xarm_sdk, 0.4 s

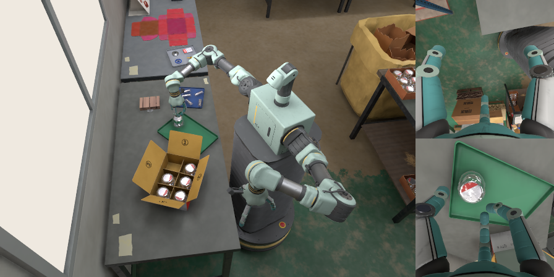R 347 -502 942, -3 14 -99, -20 97 14, 50, tips 0 -76 146, 10 6 146, -10 6 146. L 383 342 1241, 0 0 -100, 0 -100 0, 142, tips 0 82 147, 71 -41 147, -71 -41 147. Base. Camera 774 745 2345, -28 -56 -78, -89 45 -1
right.set_servo_cartesian([346.7, -502.4, 942.2, 171.7, -0.3, -168.6])
right.set_gripper_position(298)
right.move_thumb(0.0, -75.5, 146.4)
right.move_index(9.7, 5.8, 146.3)
right.move_middle(-10.4, 5.5, 146.3)
left.set_servo_cartesian([383.2, 342.3, 1240.9, -179.9, 0.0, 0.0])
left.set_gripper_position(850)
left.move_thumb(0.0, 82.0, 146.6)
left.move_index(71.1, -41.0, 146.5)
left.move_middle(-71.1, -41.0, 146.5)
base.move(0.0, 0.0, 0.0)

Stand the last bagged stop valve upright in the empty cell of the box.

right.set_servo_cartesian([345.8, -502.4, 936.7, 171.8, -0.3, -168.6])
right.move_thumb(0.0, -76.0, 146.3)
right.move_index(10.1, 6.1, 146.3)
right.move_middle(-10.4, 5.6, 146.3)
left.set_servo_cartesian([383.1, 342.4, 1240.9, -180.0, 0.0, 0.0])
base.move(-0.1, -0.1, 0.0)
